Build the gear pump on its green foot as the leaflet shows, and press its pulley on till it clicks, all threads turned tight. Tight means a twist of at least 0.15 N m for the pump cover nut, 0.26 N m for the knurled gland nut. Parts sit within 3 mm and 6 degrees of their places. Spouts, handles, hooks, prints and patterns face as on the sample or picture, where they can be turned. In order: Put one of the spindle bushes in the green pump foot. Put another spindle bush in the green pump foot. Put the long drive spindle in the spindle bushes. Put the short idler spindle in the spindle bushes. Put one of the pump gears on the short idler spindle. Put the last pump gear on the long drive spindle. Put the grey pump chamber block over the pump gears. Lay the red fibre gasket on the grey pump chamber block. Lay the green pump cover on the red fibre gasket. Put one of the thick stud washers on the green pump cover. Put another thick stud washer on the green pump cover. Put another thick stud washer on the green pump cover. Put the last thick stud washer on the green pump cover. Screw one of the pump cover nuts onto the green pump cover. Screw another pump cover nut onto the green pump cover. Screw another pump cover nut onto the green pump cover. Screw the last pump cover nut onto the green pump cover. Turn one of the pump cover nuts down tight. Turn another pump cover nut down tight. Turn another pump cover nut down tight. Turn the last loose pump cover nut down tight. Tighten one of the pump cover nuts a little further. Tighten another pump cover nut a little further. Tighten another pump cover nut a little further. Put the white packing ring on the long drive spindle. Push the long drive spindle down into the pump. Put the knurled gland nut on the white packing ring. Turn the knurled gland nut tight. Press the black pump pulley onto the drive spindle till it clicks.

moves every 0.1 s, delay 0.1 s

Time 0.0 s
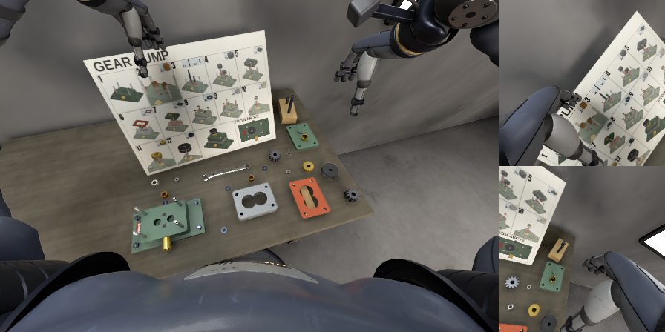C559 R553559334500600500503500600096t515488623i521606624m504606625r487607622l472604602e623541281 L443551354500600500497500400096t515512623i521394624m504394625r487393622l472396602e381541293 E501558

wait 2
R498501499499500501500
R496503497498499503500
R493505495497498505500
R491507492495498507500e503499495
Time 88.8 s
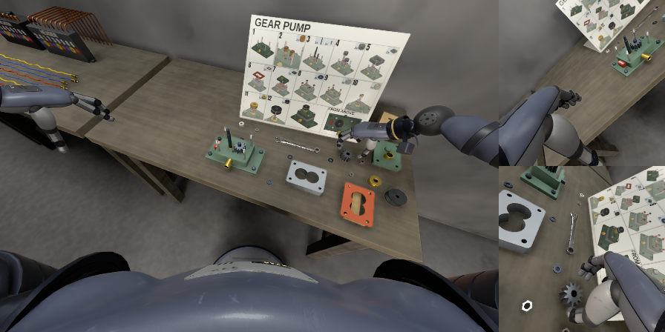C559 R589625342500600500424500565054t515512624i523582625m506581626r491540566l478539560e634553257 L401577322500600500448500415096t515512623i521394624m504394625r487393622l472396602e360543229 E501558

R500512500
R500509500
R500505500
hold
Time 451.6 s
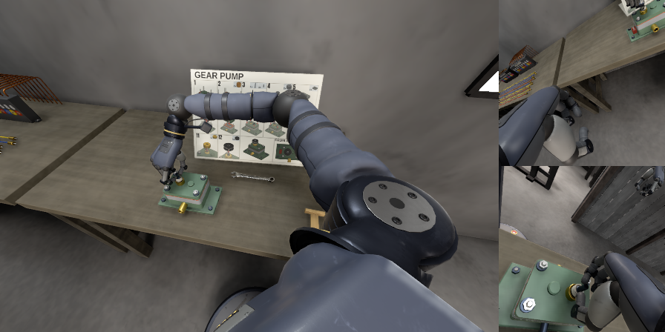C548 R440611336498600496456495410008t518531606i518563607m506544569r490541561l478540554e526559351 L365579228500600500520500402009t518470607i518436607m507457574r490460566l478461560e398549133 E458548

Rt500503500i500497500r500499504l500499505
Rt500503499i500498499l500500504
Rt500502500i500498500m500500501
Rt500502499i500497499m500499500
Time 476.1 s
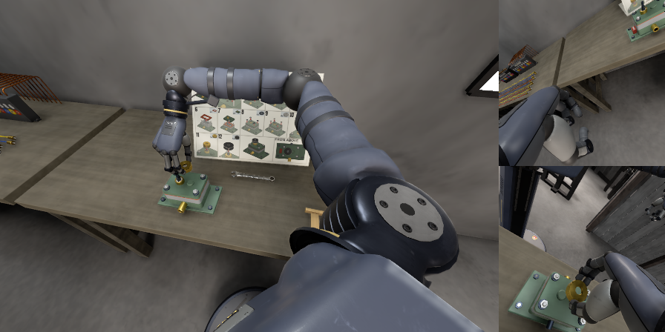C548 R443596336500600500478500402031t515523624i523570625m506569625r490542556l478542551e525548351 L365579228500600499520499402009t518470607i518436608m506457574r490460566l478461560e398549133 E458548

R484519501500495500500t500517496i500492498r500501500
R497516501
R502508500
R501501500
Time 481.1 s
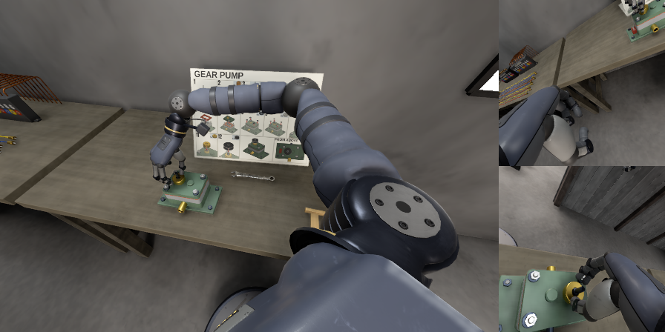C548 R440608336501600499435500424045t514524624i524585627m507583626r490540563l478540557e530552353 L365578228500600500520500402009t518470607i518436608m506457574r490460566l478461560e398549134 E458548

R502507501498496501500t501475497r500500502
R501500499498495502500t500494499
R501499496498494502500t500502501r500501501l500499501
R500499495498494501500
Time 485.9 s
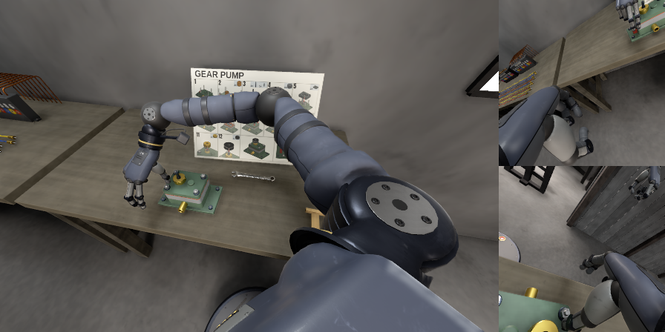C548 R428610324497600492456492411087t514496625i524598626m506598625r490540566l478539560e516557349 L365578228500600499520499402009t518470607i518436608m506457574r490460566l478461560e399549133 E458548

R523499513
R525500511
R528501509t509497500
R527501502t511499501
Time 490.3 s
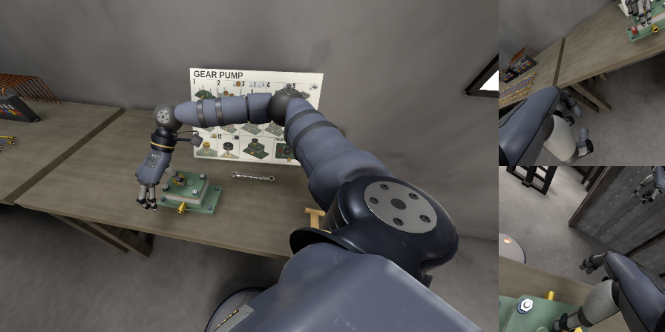C548 R430610320497600492455492411087t520496625i524598626m506598625r490540566l478539560e517557350 L365578228500600500520500402009t518470607i518436608m506457574r490460566l478461560e397549134 E458548

R487501518t493501500
R505500518t497500500
R518499516t499499500
R523499514t501499500
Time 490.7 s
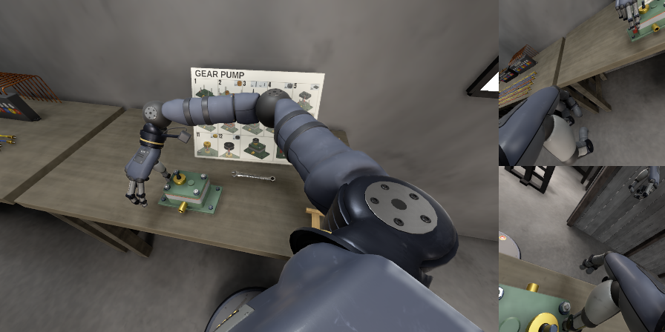C548 R429610326497600492456491411087t514496625i524598626m506598625r490540566l478539560e518557350 L365578228500600499520499402009t518470607i518436608m506457574r490460566l478461560e398549133 E458548

R525500511
R528501508t508497500e527498505
R527501501t511500501e525496504
R520499492
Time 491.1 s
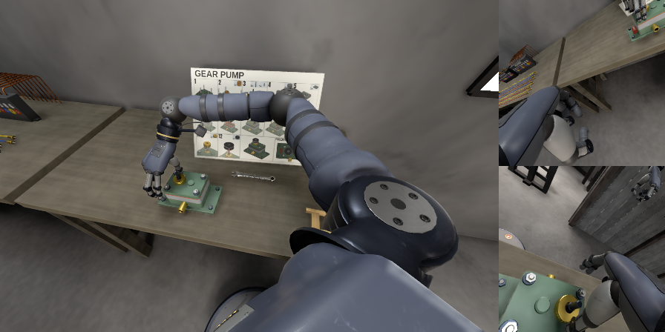C548 R441610330496600492456491411089t515494624i524598626m506598625r490540566l478539560e528557351 L365578228500600499520499402009t518470607i518436608m506457574r490460566l478461560e398549133 E458548

R505499484t501501500
R486500478t498501500
R472501477t498500500
R465500481t497502500
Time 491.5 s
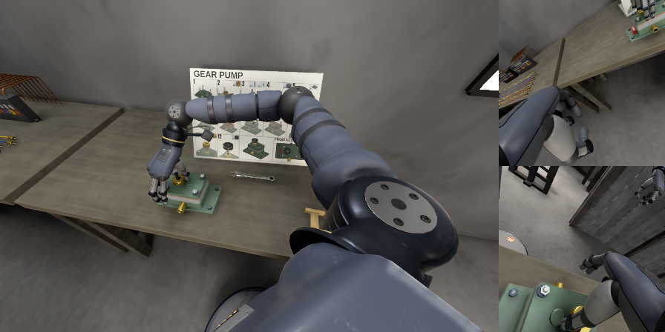C548 R438610322497600492456492411096t524486622i524598626m506598625r490540566l478539560e525557351 L365578228500600499520500402009t518470607i518436608m506457574r490460566l478461560e398549133 E458548

R464500490t490511503e467499493
R470499506t485513504
R479498515t478517506 L496502499
R491497518t469519507
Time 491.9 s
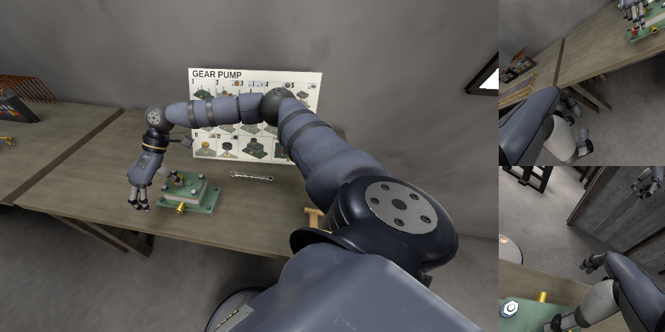C548 R429610322498600492453492412096t547486618i524598626m506598625r490540566l478539560e515557350 L365577228499600499520500402009t518470607i518436608m506457574r490460566l478461560e396549133 E458548

R502497518t461517507
R510499518501495502500t457513505
R516501517t456507503
R522503517t459499500e522497504
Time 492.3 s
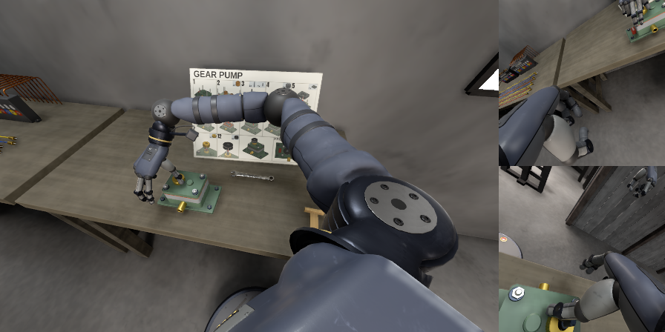C548 R436609328497600492454491412072t537511625i524598626m506598625r490540566l478539560e523557352 L365577228500600500520500402009t518470607i518436608m506457574r490460566l478461560e397549134 E458548

R519504515t464491498e519497503 L498501504
R510504513t466482496e511502501 L498501505
Rt467473494e503502500 L499501505500501500500
R498503511501499501500t469467493 L499501504
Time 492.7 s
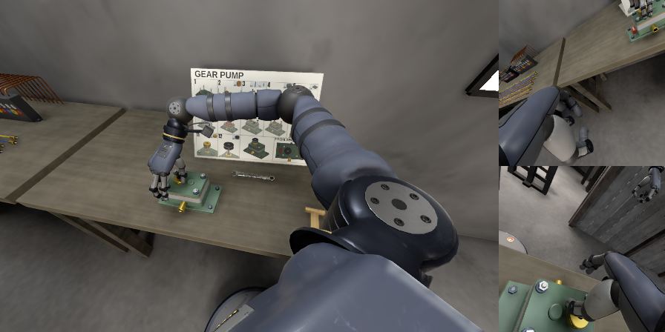C548 R442609329497600491455491411060t519523625i524598626m506598625r490540566l478539560e529557353 L365578228500600500520500402009t518470607i518436608m506457574r490460566l478461560e397549135 E458548

Rt470461490
Rt471457488
Rt471456485
R496503506t492483492 L498501503
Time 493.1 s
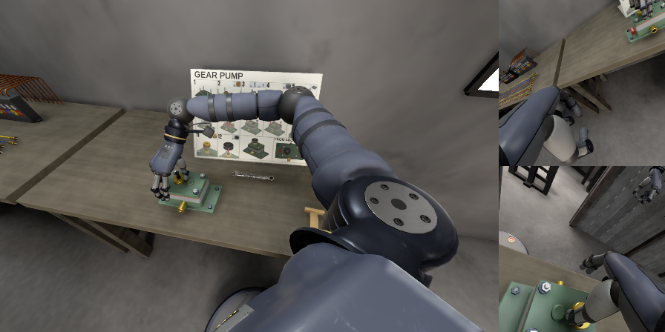C548 R442609331496600493455492411096t495487618i524598626m506598625r490540566l478539560e529557352 L365578228500600500519500402009t518470607i518436608m506457574r490460566l478461560e397549134 E458548

R499500497t518515508i500493500m500493500
R503497490t523521511i500489500m500488500 L501499496
R505497489500499500500t518518508i500490500m500488500
R504498492500498500500t508514502i500490500m500488500
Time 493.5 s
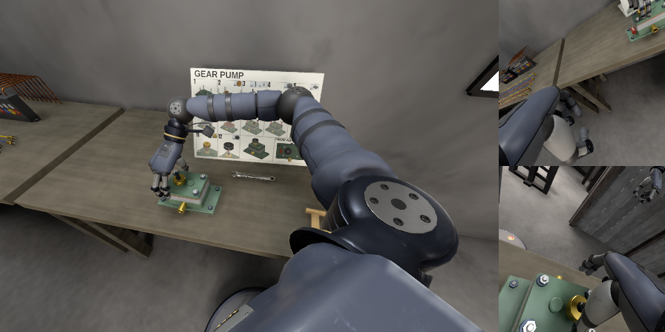C548 R442609328496600492456491410076t512497624i524588626m506587625r490540566l478539560e529557352 L365578228500600500519500402009t518470607i518436608m506457574r490460566l478461560e398549134 E458548

R504498497501496500500t503510501i500489500m500489500
R505497500502494499500t501505500i500491500m500495500
R505496503502493499500t500493500m500496500
R503497507502493499500t500502500
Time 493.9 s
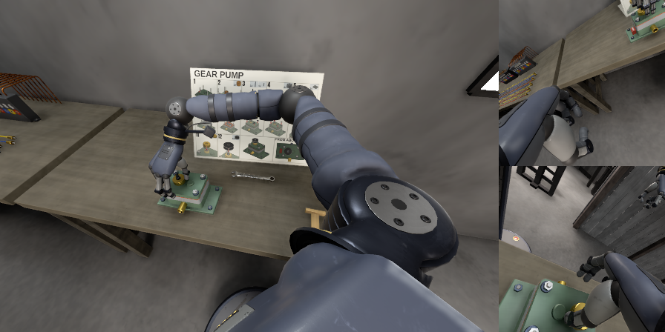C548 R444609327497600494462494408058t515505625i524577626m506578626r490540566l478539560e529556352 L365578228500600500519500402009t518470607i518436608m506457574r490460566l478461560e398549133 E458548

R501499510502493499500t500501500
R498501511502493499500t500509500
R495501510502494499500t500509500
R493502508502494499500t500509500
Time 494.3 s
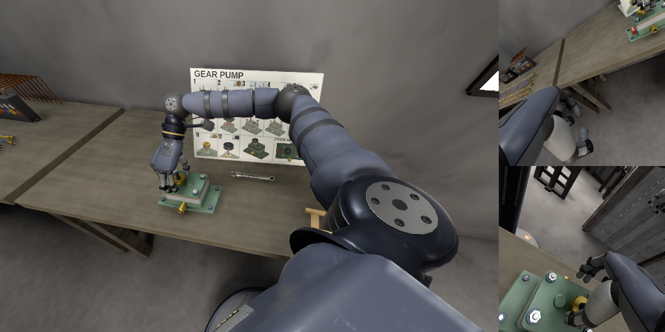C548 R444608332499600497473497404052t515509625i524576626m506576625r490540566l478539560e525556351 L365578228500600500519500402009t518470607i518436608m506457574r490460566l478461560e398549133 E458548

R493502508502494500500t500500499i500499500m500499500
R493503510502495500500t500504499i499496499m500496499r500500499l501500499
R495503510502496500500t500502500i500500499m500500499r500500501l501500500
R497505506t500506500i500501500m500501500r500500501e492497499
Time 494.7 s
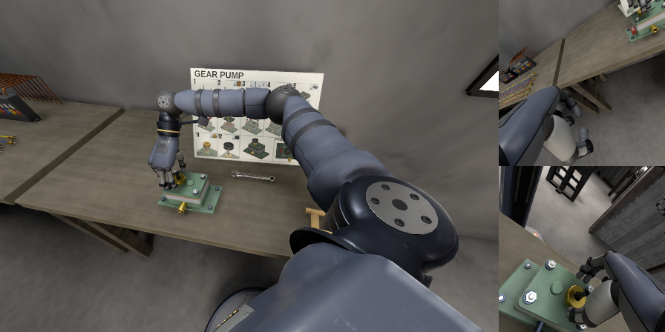C548 R441609336500600500480500402045t515514624i523574625m506574625r490540565l479539559e519556350 L365578228500600500519500402009t518470607i518436608m506457574r490460566l478461560e398549133 E458548

R499505502t500506500i500499500m500499500r500499500l500500499e497498499
R500504500t500503500i500500501m500501501r500499500l500501500 Le500498500
R501504499i500501500r499500500l500500501
Rt500499500r500501500l500500501
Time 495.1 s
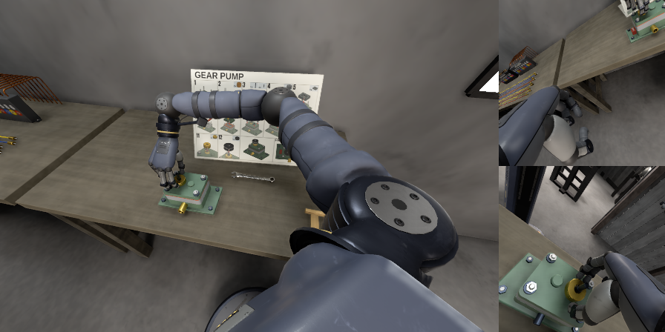C548 R441612337500600500481500402041t515519624i524575626m506575625r490540566l479539559e518557350 L365578228500600500519500402009t518470607i518436608m506457574r490460566l478461560e398549133 E458548

hold
hold
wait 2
Rt500504500i500497500m500496500
Rt500505500i500495500m500494500
